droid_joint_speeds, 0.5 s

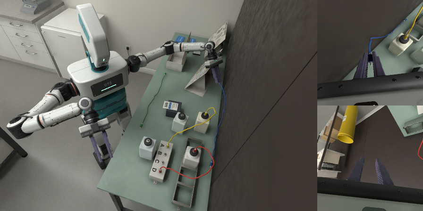R joints 109 50 -84 123 -125 92 79, 556 -224 408, 83 -15 -54, 17 98 0, 36. L joints 73 94 -53 63 -78 76 -33, 440 713 308, 61 -2 -79, -4 -100 0, 15. Torso joints 388. Base. Camera 977 -292 1217, -50 42 -76, 60 80 5

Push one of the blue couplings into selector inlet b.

[0.00, 0.00, 0.00, 0.00, 0.00, 0.00, 0.00, 0.72, 0.37, -0.13, 0.60, -0.25, -0.43, 0.55, -0.07, 1.00, 0.000, 0.000, 0.000, 0.000]
